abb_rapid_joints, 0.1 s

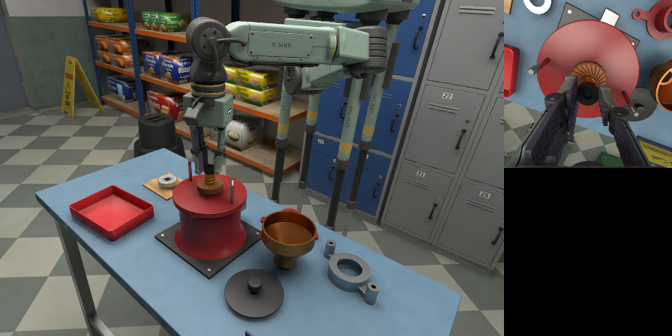R joints -57 111 88 88 69 92 -55, 760 98 200, 0 0 -100, -39 92 0, 24. Torso joints 607. Camera 1177 531 512, -70 -54 -47, -63 78 5
MoveAbsJ [-56.9,111.4,88.1,88.3,68.7,92.3,-55.4], vmax, fine, tool0;
g_MoveTo 23.7;
Set_torso [607.3];

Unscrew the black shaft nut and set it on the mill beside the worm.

MoveAbsJ [-56.9,111.8,88.5,88.5,68.3,91.9,-86.9], vmax, fine, tool0;
g_MoveTo 0.0;
